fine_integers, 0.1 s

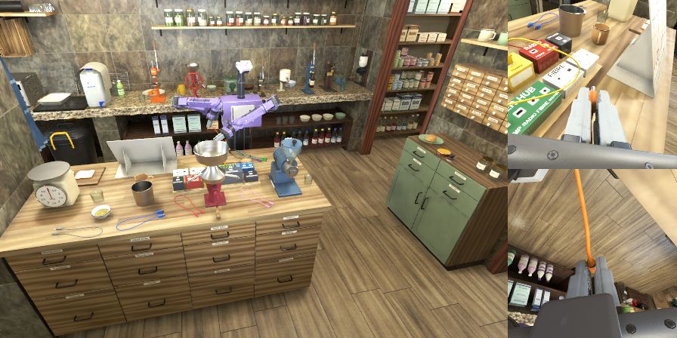R 265 -295 213, -23 -31 -92, 80 -59 0, 11. L 517 -266 203, 39 -84 -37, -91 -42 1, 11. Base. Camera 2398 -397 1128, -83 18 -53, 21 98 1
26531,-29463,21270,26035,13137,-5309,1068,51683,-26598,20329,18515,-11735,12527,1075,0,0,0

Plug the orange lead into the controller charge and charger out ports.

26788,-29467,23028,26036,13132,-5299,0,51943,-26602,22079,18519,-11736,12530,0,2,0,-3
